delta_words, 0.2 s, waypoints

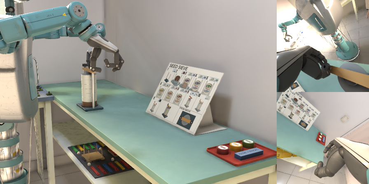R -107 174 1098, 0 100 0, 97 0 25, 21, tips 16 21 106, 17 72 107, 6 44 74. L -262 249 1845, 1 100 0, 22 0 98, 25, tips 14 -25 125, 24 -65 126, 6 -66 126. Base. Camera 1273, 0 21 98, 100 0 0

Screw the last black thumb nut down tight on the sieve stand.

R right 0 open 1t500499501i499500500m500500500 L left 1 down 1 tipaway 0 open 2t500501500i499498500m500499500 B500500500
